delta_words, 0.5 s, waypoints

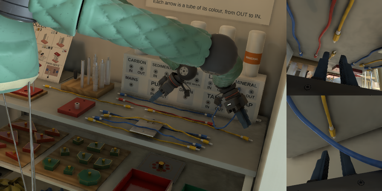R 484 623 1359, 52 76 -38, 58 0 81, 23. L 104 625 1553, -62 76 18, -27 0 -96, 23. Base. Camera 1535, 3 37 93, 100 -9 0

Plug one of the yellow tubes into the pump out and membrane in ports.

R down 10 near 1 cw 1 L left 1 down 10 ccw 1 B500500500
